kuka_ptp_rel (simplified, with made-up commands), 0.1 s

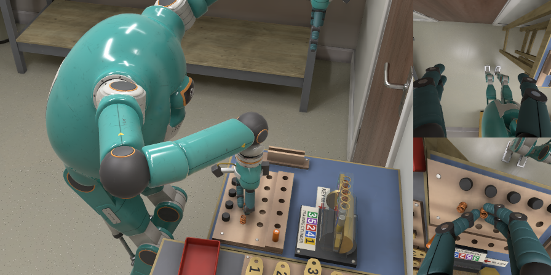R joints 109 98 -82 128 101 -82 -54, 394 -307 17, 1 -1 -100, -31 95 -2, 5, tips 0 -12 146, 12 10 147, -12 11 147. L joints 129 72 -75 91 -67 106 -38, 495 223 203, 0 0 -100, 0 -100 0, 126, tips 0 75 145, 12 -74 147, -12 -74 147. Torso joints 415. Base. Camera 492 -1180 974, -17 74 -65, 98 22 0

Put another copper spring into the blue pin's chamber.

R: GRIP(3.6)
R: SET_middle({middle_x 0.0, middle_y 2.5, middle_z -0.9})
